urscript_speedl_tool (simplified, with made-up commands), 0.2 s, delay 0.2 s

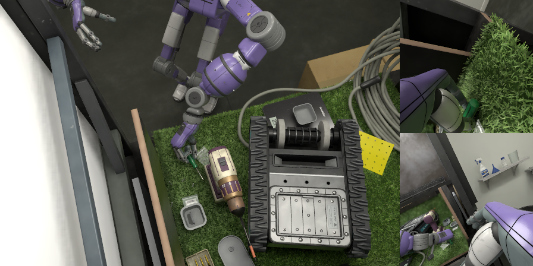R -361 996 807, 83 46 -31, -28 -13 -95, 96, tips 15 -12 123, 21 106 124, 4 106 125, -13 107 122. L -96 1229 444, 31 77 -56, 86 3 51, 6, tips 14 -31 124, 16 -60 125, 6 -44 73, -10 -40 64. Camera 1242, -5 92 40, 100 5 0

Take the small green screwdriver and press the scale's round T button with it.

right: speedl(in_tool([0.000, 0.000, 0.000, 0.00, 0.00, 0.00]), a=5)
right: rq_move(0)
right: set_thumb([0.000, 0.000, 0.000])
right: set_index([0.000, 0.000, 0.000])
right: set_middle([0.000, 0.000, 0.000])
right: set_ring([0.000, 0.000, 0.000])
left: speedl(in_tool([0.008, -0.010, -0.081, 0.24, 0.28, -0.34]), a=5)
left: rq_move(255)
left: set_thumb([-0.001, 0.014, 0.006])
left: set_index([-0.001, -0.016, 0.010])
left: set_middle([0.000, -0.001, -0.009])
left: set_ring([0.000, 0.000, -0.007])
